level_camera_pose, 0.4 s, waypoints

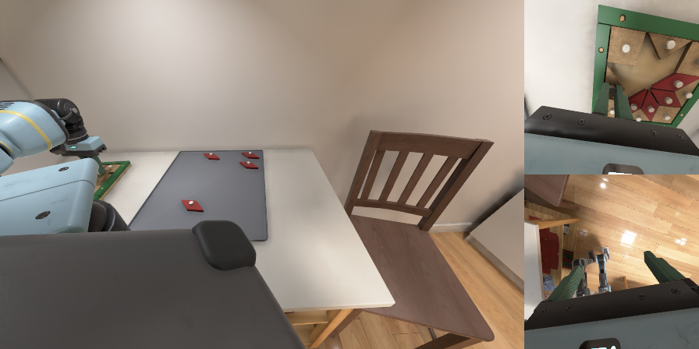R 349 153 -191, 0 100 0, 54 0 -84, 110. L -588 367 508, 0 100 0, -100 0 -4, 11. Base. Head 57 37. Camera 429, 0 60 80, 100 0 0
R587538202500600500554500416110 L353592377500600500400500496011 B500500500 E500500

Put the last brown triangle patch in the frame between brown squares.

L353593377500600500400500496000
